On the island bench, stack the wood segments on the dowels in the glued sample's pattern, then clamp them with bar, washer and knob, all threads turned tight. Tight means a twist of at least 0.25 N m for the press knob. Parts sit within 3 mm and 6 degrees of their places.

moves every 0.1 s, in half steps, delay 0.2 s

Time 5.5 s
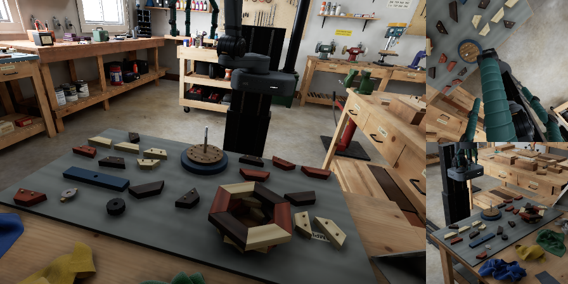C528 R483511457500600500403500525128e516450504

hold
B505500498
B517500494
B532500489
B545500485
B553501482
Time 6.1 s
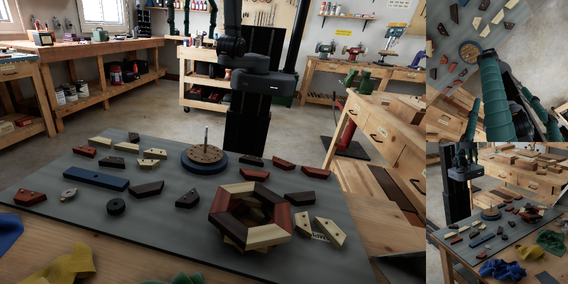C528 R481511455500600499404500527128e515450502

B554502482
B549502483
B540502486
B526501491
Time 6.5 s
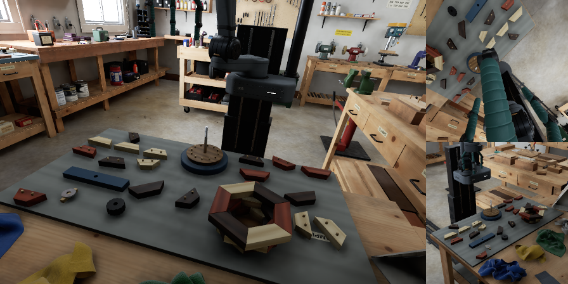C528 R470511435501600500405501532128e508450483

B511501496
hold
hold
hold
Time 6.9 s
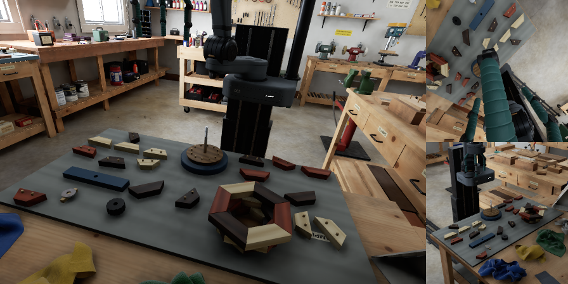C528 R465512427501600500406501534128e503451472

hold
hold
hold
hold
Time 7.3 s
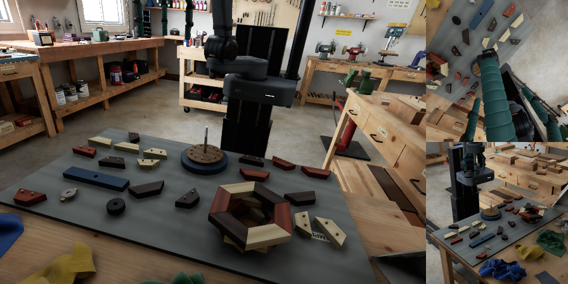C528 R466511428500600500406500534128e504450473

hold
hold
R497502501500502500460
R495504504500506500460
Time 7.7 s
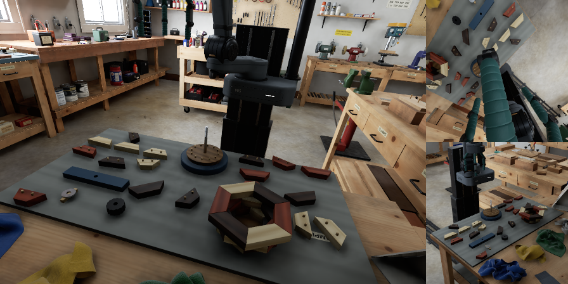C528 R466511428500600500406500534128e503450473

R484510511500516500460
R472518518500526500460
R457532527500540500460
R444546533500552500460
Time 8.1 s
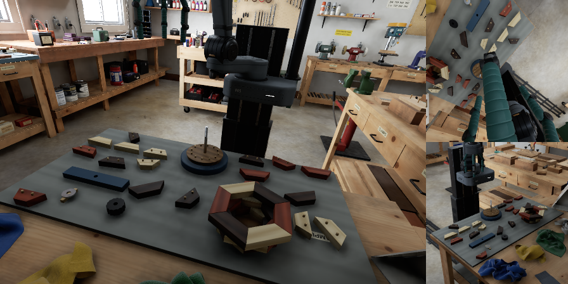C528 R463513430500600500409500542113e503451473

R436562538499560502468
R431578542499566502500
R430594544499568502500
R428606544499568502500
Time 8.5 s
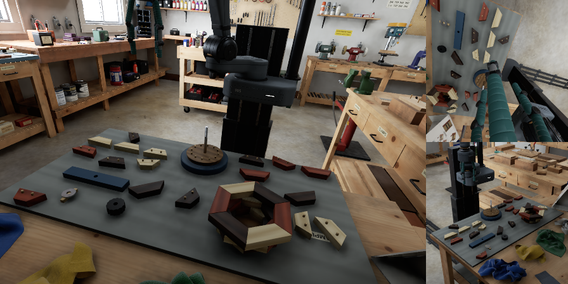C528 R451525438500600500433500575077e499451474

R429616543499566502500
R432624540499562502500
R443628535501554503500
R454628528500544504500
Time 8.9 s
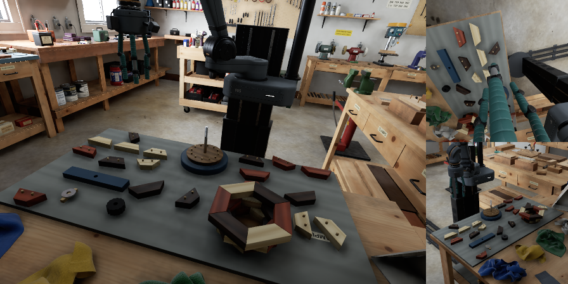C528 R435549447501600500479500598068e487454472

R471622517500530504500
R482612510500516504500
R491598504498506503500
R497584501499502502500
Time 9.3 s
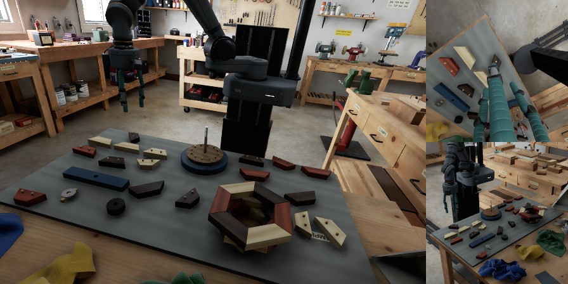C528 R427577453501600500508500600068e470463469

R499566497
R499552497
R501538498
R500524500
